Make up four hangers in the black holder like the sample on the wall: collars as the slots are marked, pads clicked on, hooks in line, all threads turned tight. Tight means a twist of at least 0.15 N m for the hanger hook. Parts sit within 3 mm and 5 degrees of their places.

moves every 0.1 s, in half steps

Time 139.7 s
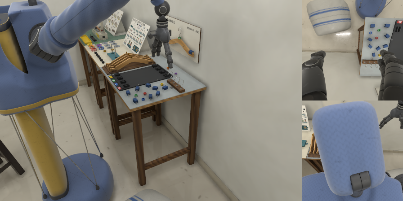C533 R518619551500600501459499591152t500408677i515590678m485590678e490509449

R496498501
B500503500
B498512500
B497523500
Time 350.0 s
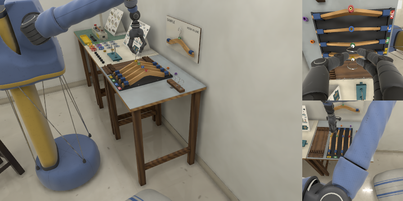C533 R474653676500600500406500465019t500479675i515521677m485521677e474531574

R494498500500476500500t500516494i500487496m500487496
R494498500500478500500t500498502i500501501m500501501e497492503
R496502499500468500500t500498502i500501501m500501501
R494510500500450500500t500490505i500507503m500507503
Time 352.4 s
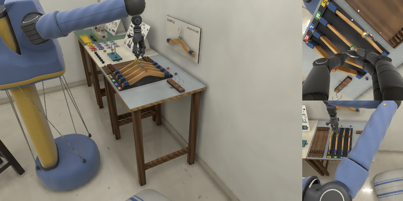C533 R477660673500600500555500583019t500479677i515521678m485520678e479548569

R492494496499576498500e499492496
R496490499500518500500e489458506
R499480503500462500500e477416512
R501462504500442500500e476422510
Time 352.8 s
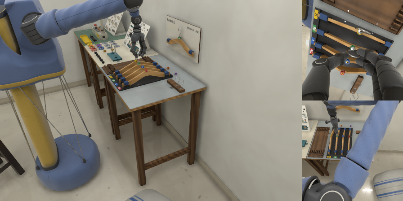C533 R476659673500600500569500573020t500478677i515521678m485520678e477538571

R499454504500440500500e484450501
R501468504501428502500e489470504
R502490506501414502500e491476509
R501498508500408500500
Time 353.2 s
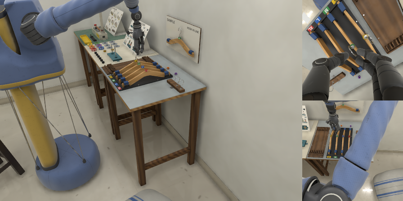C533 R477653674500600500522500598020t500478677i515521678m485520678e473528572

R497496509500410500500
R494496508500410500500e500502506
R494496506500406500500e499498509
R493498504500402500500e494486513
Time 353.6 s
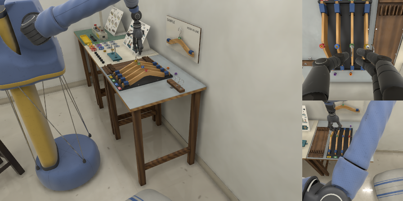C533 R477653675500600500454500589020t500478677i515521678m485520678e472526574

R494498506500402500500e491478516
R491498505500402500500e490480514
R491496505500402500500e489478512
R492496503500400500500e489476512
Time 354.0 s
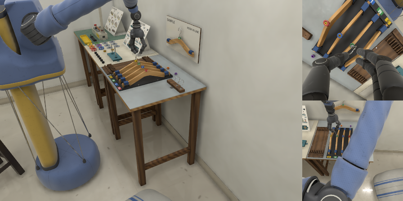C533 R476653676500600500407500535020t500478677i515521678m485520678e470520578

R492498501500400500500e489476512
R489498499500400500500e489478510
R489496499500400500500e487476511
R489500499500404500500e496492506
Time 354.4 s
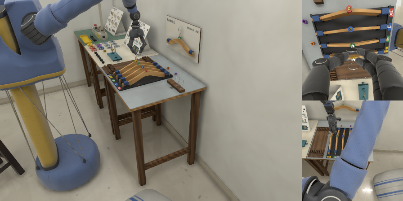C533 R474653676500600500407500462020t500478677i515521678m485520678e467514580

R491510499500418500500e511522496
R493522498501438502500e515530495
R497532499500468500500e513528506
R498530501500506500500e513528508
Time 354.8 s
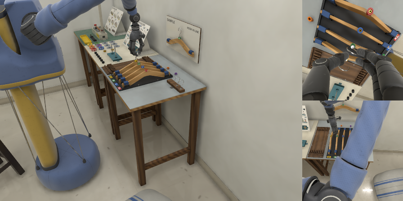C533 R473657676500600500434500425020t500478677i515521678m485520678e468518580

R499518504500552500500e516534499
R501504504499586498500e516536492
R503500501499598498500
R505498503499600498500e515534489
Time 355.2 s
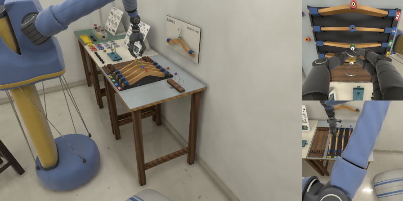C533 R474660676500600500405500469020t500478677i515521678m485520678e471524579

R505500503500600500500
R503498501500598500500e513530489
R503498501499598498500
R504498499499598498500t500501500e511530490
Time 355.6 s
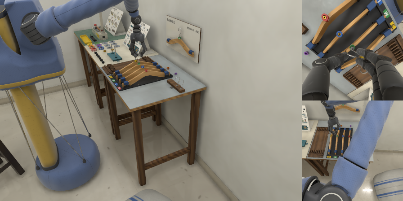C533 R476660676500600500409500541020t500478677i515521678m485520678e474530577

R503498497499598498500
R501498496500594500500e505514490
R499498496500590500500e503506495
R499498496499590498500
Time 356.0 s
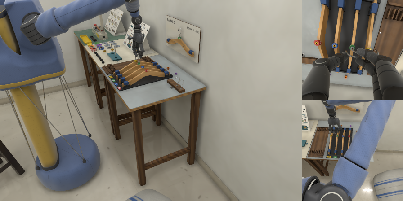C533 R477660675500600500457500590020t500478677i515521678m485520678e475533575

R498498494499594498500e510528486
R498498494500598500500
R496498495500598500500e509528484
R494498496499598498500
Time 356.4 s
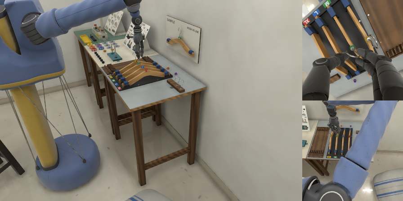C533 R477660674499600500526500596019t500479677i515521678m485520678e477539572

R492498496499598498500t500499500e507524489
R492498496500594500500
R495492497500558500500e498492494
R498486501500494500500e487456506
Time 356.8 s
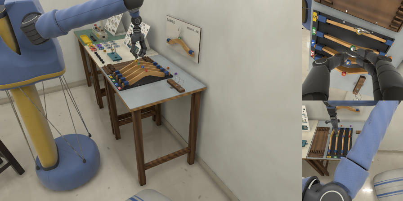C533 R476660673499600500578501563020t500478677i515521678m485520678e478541570

R499472504500450500500e484448508
R499458504500442500500e486460503
R501460502500458500500
R500478500500482500500
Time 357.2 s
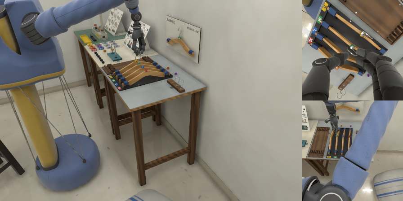C533 R477653673500600500552500586020t500478677i515521678m485520678e474531571

hold
hold
hold
R497498503500458500500
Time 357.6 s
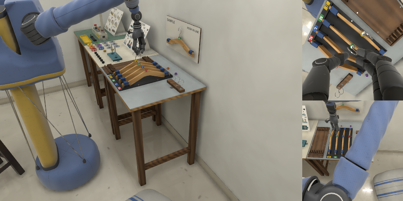C533 R477653673500600500550500587020t500478677i515521678m485520678e474531571

R497498505500416500500e493482511
R496496508500402500500
R497496509500400500500e491476516
R496498508500400500500e491478516
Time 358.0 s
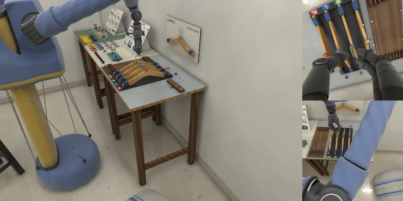C533 R477653674500600500486500599020t500478677i515521678m485520678e472526574

R496498508500400500500
R494498506500400500500e490478514
R493498504500400500500e487474517
R491494505500400500500e486474515
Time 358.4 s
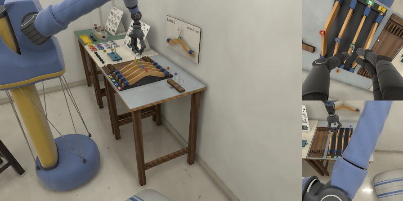C533 R476653676500600500422500562020t500478677i515521678m485520678e469520578

R491496503500400500500e488478515
R491496503500400500500e488476515
R490498501500400500500e488476515
R489498499500402500500e485476513
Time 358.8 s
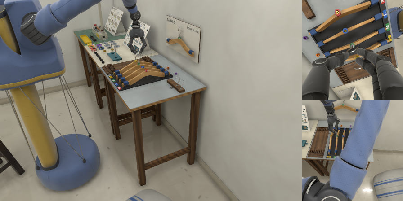C533 R475653676500600500400500493020t500478677i515521678m485520678e466514581

R491496499500400500500e485476511
R491504497500408500500e502504499
R492512501500422500500e527546485
R494526500501448502500e535564484
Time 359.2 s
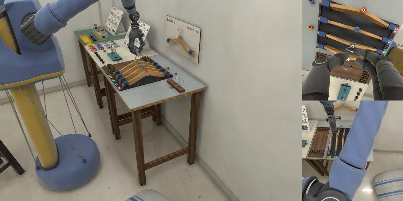C533 R473654676500600500426500432020t500478677i515521678m485520678e466514581

R497534499500478500500e525550498
R498528501500520500500e516536505
R499514504499566498500e516534499
R502502506499592498500e516536492
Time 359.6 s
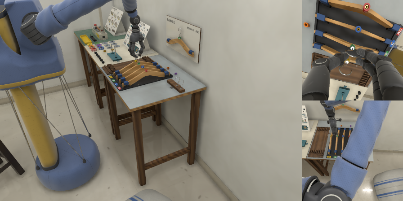C533 R474660676500600500419500442020t500478677i515521678m485520678e471522580

R503500503500598500500
R504500501500600500500e515534487
R506498500499600498500
R503498503499598498500t500501500
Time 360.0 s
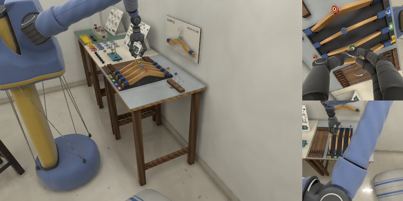C533 R475660676500600500401500512020t500478677i515521678m485520678e473529578

R503498501499598498500e511530490
R504498499500598500500
R501498496500596500500e506514492
R501498496500592500500e503506495
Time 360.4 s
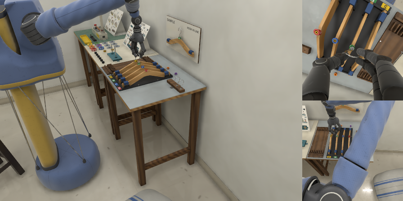C533 R476661676500600500433500575020t500478677i515521678m485520678e475534575

R499496496499590498500
R498498494499592498500
R498498494499596498500e510528486
R498498494500596500500
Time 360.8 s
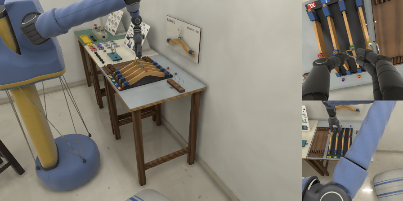C533 R477661674500600500496500600019t500479677i515521678m485520678e477537573

R496498495500598500500t500499500e508526487
R494498494500600500500
R492498496499596498500e507524489
R492496496499590498500
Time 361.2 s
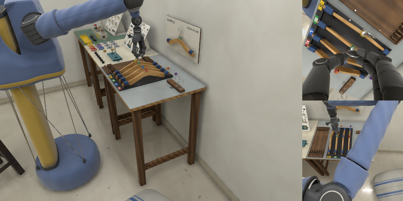C533 R477661673500600500563500577020t500478677i515521678m485520678e478542571

R496492499500540500500e494478500
R499484503500474500500e484446510
R499466504500446500500e484448508
R499454504500444500500
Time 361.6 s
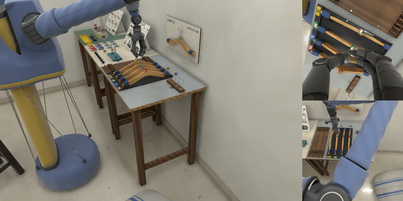C533 R476658673500600500563500578020t500478677i515521678m485520678e476535572

R501464504500432500500
R502484506500416500500e492476507
R500498506498408501500e492480515
R499496509498408501500
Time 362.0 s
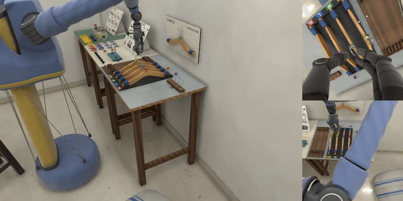C533 R477653674500600500510500600020t500478677i515521678m485520678e473528573

R494498508500410500500
R494498506500410500500
R493496504500404500500
R494496506500400500500
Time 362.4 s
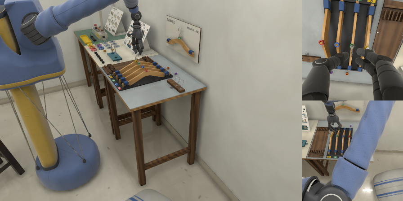C533 R476653675500600500444500583020t500478677i515521678m485520678e472525575

R494498506500400500500e492482513
R491498505500402500500e490478514
R491496503498400501500e489476516
R490496501500400500500e487476513
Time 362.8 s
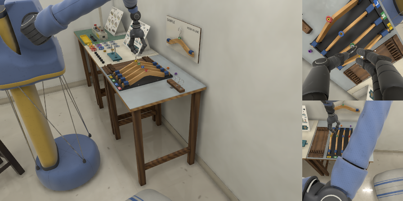C533 R475653676500600500403500523020t500478677i515521678m485520678e469520578

R492498501501400502500e488476508
R491496499501402502500e487476511
R491498499500402500500e491484509
R489508499500414500500e508516497
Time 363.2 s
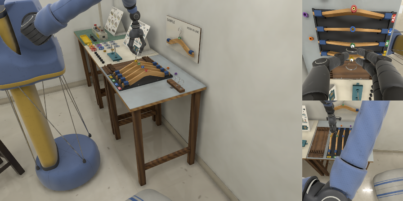C533 R474653676500600500413500451020t500478677i515521678m485520678e466514581

R491516499500430500500e516530497
R495528497500460500500e514528504
R498534501500494500500
R499524503500540500500
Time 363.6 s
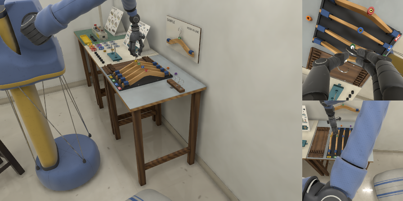C533 R473659676500600500432500426020t500478677i515521678m485520678e469519581

R501508504499578498500
R503502503499596498500e516532490
R503500503499600498500
R503498503500598500500e513532489
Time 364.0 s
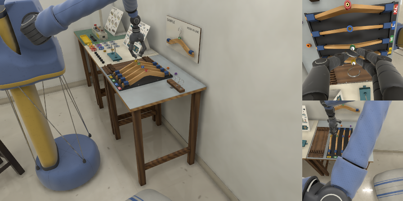C533 R474661676500600500402500482020t500478677i515521678m485520678e472526579

R505498503502600499500
R504498501501598497500e513532487
R503498497499598498500
R502496499500598500500e511528490
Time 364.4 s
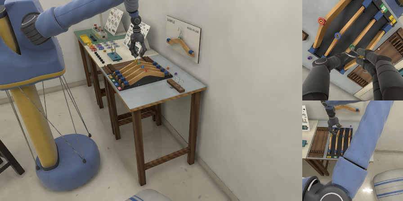C533 R476661676500600500415500552020t500478677i515521678m485520678e475532576

R501498497500596500500e506514492
R501498497500590500500t500501500e503508495
R499498496499588498500
R498498494499592498500e509526489
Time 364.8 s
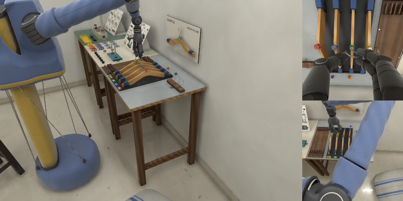C533 R477661675500600500467500595020t500478677i515521678m485520678e475534575

R497498492500598500500
R496498493500598500500e509528484
R496498493500598500500t500499500e508526487
R492496496500598500500e507524489
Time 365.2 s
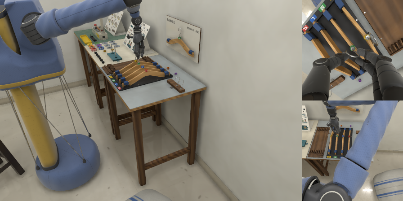C533 R477661673500600500539500592019t500479677i515521678m485520678e477540571

R492498496499596498500
R493496498499574498500e503510495
R498490501500514500500e490466508
R501476502500460500500e484448510
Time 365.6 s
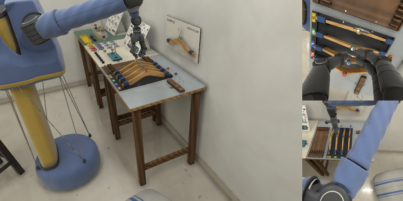C533 R476661673500600500576500565020t500478676i515521678m485520678e477539571

R499460504500442500500e486454503
R499458503500452500500
R501472502500474500500
hold
